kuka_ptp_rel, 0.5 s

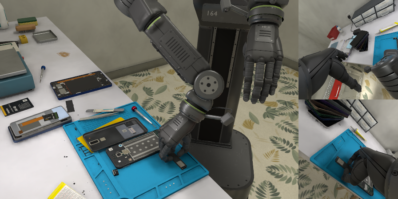R joints 93 12 -126 80 -116 74 -55, 588 -107 0, 0 -1 -100, 71 -71 0, 7, tips 15 25 90, 15 52 91, 6 37 61, -8 33 55, -18 33 49. L joints 115 22 -111 98 74 -67 82, 567 28 220, 0 0 -100, -100 0 0, 81, tips 13 10 103, 18 -89 104, 3 -90 105, -11 -90 102, -24 -88 86. Torso joints 628. Camera 1085 -55 502, -81 -19 -55, -23 97 0

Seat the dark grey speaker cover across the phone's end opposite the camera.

R: GRIP(0.0)
R: SET_thumb({thumb_x 0.2, thumb_y 2.6, thumb_z -1.6})
R: SET_index({index_x 1.1, index_y -1.3, index_z -1.4})
R: SET_middle({middle_x 0.0, middle_y 0.1, middle_z -3.5})
R: SET_ring({ring_x 0.1, ring_y -0.1, ring_z -3.0})
R: SET_little({little_x 0.3, little_y 0.1, little_z -2.8})
